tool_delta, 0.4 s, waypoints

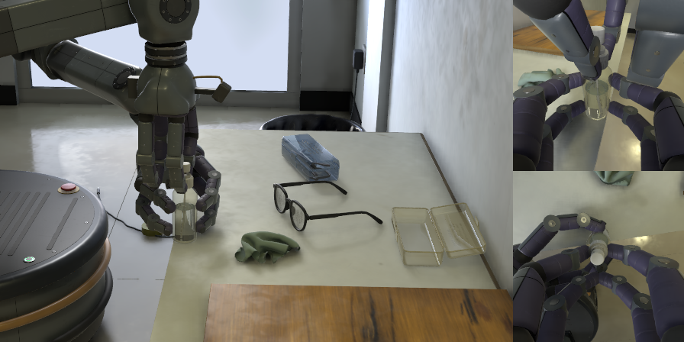R -124 484 1182, 0 100 0, -14 0 -99, 18, tips 21 -18 175, 22 19 175, -22 6 175, -22 -6 175. L -104 543 1179, 22 30 -93, -97 -1 -24, 28, tips 22 21 175, 22 -26 176, -22 -26 176, -22 23 175. Camera 585, 1 37 93, 100 -1 0

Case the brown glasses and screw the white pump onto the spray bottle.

R501495500500500531485t501524489i499466482m500465478r500536478 L500500500501501500485t500487495i500521493m500520493r500482494
